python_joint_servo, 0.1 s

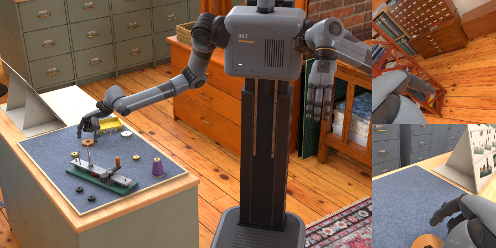R joints -29 15 39 95 4 -52 85, 209 -717 45, 42 -8 -90, -33 -94 -7, 46, tips 16 3 124, 27 89 125, 6 44 75, -13 41 66. L joints 44 64 -19 128 59 -98 53, 564 218 441, 0 1 -100, -100 1 0, 96, tips 17 13 122, 29 -106 123, 6 -107 125, -18 -107 121. Torso joints 719. Base. Camera 1977 253 1094, -85 -26 -45, -27 96 -3
right.servo_j([-0.500, 0.266, 0.689, 1.667, 0.065, -0.900, 1.482])
right.gripper.move(0.046)
right.move_thumb(0.016, 0.003, 0.124)
right.move_index(0.027, 0.089, 0.125)
right.move_middle(0.006, 0.044, 0.075)
right.move_ring(-0.013, 0.041, 0.066)
left.servo_j([0.765, 1.125, -0.325, 2.232, 1.033, -1.714, 0.923])
left.gripper.move(0.096)
left.move_thumb(0.017, 0.013, 0.122)
left.move_index(0.029, -0.106, 0.123)
left.move_middle(0.006, -0.107, 0.125)
left.move_ring(-0.018, -0.107, 0.121)
torso.move(0.719)
base.move(0.000, 0.000, 0.000)

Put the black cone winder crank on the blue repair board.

right.servo_j([-0.516, 0.272, 0.703, 1.722, 0.089, -0.950, 1.469])
right.move_index(0.028, 0.089, 0.125)
